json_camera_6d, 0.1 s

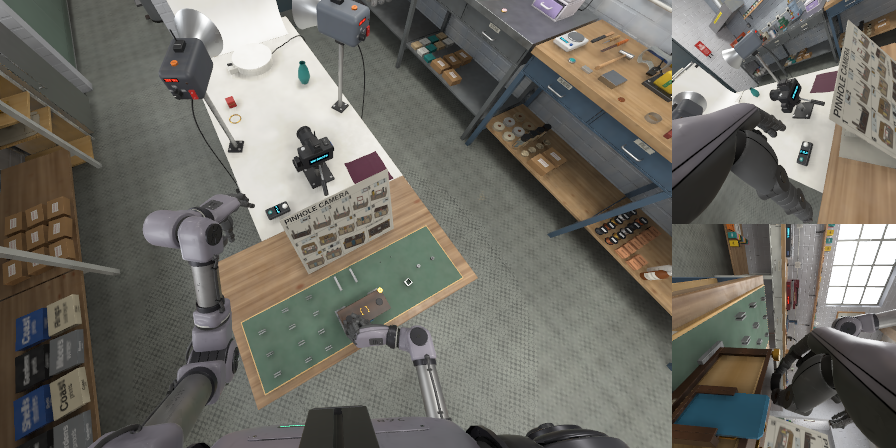R 48 323 759, -54 -38 75, -82 41 -39, 8, tips 14 31 124, 22 63 125, 5 45 63, -12 43 56, -28 40 51. L -285 -9 669, 0 36 93, -29 89 -34, 96, tips 15 12 123, 26 -105 124, 5 -106 125, -16 -106 122, -40 -102 103. Base. Head -3 69. Camera 939, 0 -36 -93
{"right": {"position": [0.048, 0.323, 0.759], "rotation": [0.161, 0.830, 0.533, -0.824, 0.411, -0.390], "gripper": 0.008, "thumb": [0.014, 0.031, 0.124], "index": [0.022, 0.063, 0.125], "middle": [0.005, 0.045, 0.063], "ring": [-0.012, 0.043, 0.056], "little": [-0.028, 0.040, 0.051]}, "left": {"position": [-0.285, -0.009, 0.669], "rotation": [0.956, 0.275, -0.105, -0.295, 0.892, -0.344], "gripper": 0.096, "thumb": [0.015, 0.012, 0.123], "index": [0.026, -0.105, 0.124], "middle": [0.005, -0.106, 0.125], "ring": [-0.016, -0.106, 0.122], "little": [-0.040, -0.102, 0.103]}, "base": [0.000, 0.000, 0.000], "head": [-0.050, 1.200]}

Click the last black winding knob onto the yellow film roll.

{"right": {"position": [0.048, 0.324, 0.759], "rotation": [0.162, 0.830, 0.533, -0.824, 0.411, -0.390], "gripper": 0.000, "thumb": [0.016, 0.036, 0.123], "index": [0.021, 0.058, 0.123], "middle": [0.005, 0.045, 0.063], "ring": [-0.012, 0.043, 0.056], "little": [-0.027, 0.040, 0.051]}, "left": {"position": [-0.286, -0.009, 0.669], "rotation": [0.956, 0.275, -0.105, -0.295, 0.892, -0.344], "gripper": 0.096, "thumb": [0.015, 0.012, 0.123], "index": [0.026, -0.105, 0.124], "middle": [0.005, -0.106, 0.125], "ring": [-0.016, -0.106, 0.122], "little": [-0.040, -0.102, 0.103]}, "base": [0.000, 0.000, 0.000], "head": [-0.050, 1.200]}
